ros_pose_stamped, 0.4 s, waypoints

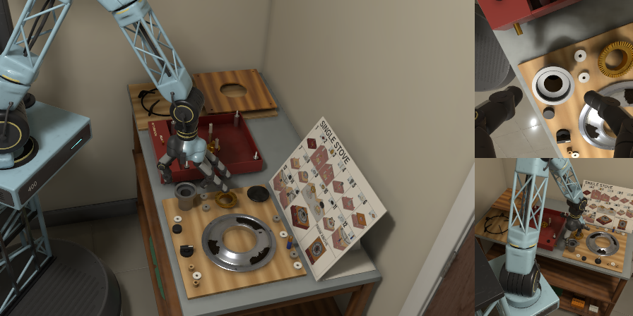R 505 221 124, 1 0 -100, 96 26 1, 84, tips 0 -55 176, 30 124 157, 0 53 178, -30 123 158. Base. Camera 999 -851 1247, -23 72 -65, 93 37 8
pose: {position: {x: 0.5048, y: 0.2206, z: 0.1243}, orientation: {x: 0.607, y: 0.795, z: 0.001, w: 0.004}}
gripper: {position: 0.0843}
thumb: {thumb_x: 0.0000, thumb_y: -0.0551, thumb_z: 0.1761}
index: {index_x: 0.0303, index_y: 0.1239, index_z: 0.1574}
middle: {middle_x: 0.0000, middle_y: 0.0525, middle_z: 0.1780}
ring: {ring_x: -0.0303, ring_y: 0.1231, ring_z: 0.1585}
base: {forward: 0.0000, left: 0.0000, turn_left: 0.000}

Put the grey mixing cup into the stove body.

pose: {position: {x: 0.5060, y: 0.2204, z: 0.0847}, orientation: {x: 0.607, y: 0.795, z: -0.003, w: 0.001}}
gripper: {position: 0.0842}
thumb: {thumb_x: 0.0000, thumb_y: -0.0548, thumb_z: 0.1761}
index: {index_x: 0.0303, index_y: 0.1242, index_z: 0.1571}
middle: {middle_x: 0.0000, middle_y: 0.0522, middle_z: 0.1778}
ring: {ring_x: -0.0303, ring_y: 0.1245, ring_z: 0.1577}
